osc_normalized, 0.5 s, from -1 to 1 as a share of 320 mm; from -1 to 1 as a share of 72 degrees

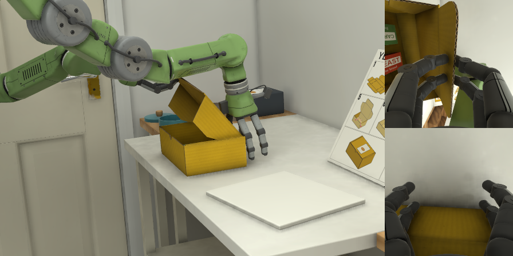R 643 6 35, 17 7 -98, 1 -100 -7, 105, tips 19 -61 147, 18 61 147, -18 61 147, -18 -61 147. L 475 66 229, 96 2 -29, 29 0 96, 0, tips 18 8 143, 18 -8 142, -18 -9 143, -18 6 142. Base. Camera 10 -1473 467, 30 92 -23, 94 -33 -7

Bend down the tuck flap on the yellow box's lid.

[-0.002, 0.002, 0.001, 0.000, 0.000, 0.000, -0.67, 0.000, 0.000, 0.000, 0.000, 0.000, 0.000, 0.000, 0.000, 0.000, 0.000, -0.003, -0.002, -0.021, -0.003, -0.184, -0.004, -0.200, -0.012, 1.00, 0.000, 0.000, 0.000, 0.000, 0.000, 0.000, 0.000, 0.000, 0.000, 0.000, -0.002, -0.008, 0.000, 0.000, 0.000]
